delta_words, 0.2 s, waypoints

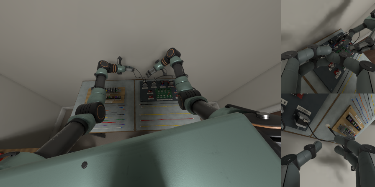R 71 586 526, -61 79 -2, -58 -47 -66, 23, tips 0 -20 145, 12 19 146, -12 20 147. L -61 550 550, 78 47 41, 61 -44 -66, 0, tips 0 6 129, 12 -3 130, -12 -3 130. Base. Camera 812, 0 86 51, 100 0 0

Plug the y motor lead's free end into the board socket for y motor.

R left 28 down 28 near 18 tipnear 2 cw 7 tipright 13 open 1t500500500i500500500m500501500 L left 1 cw 1 open 1t500486489i500512492m500512492 B500500500
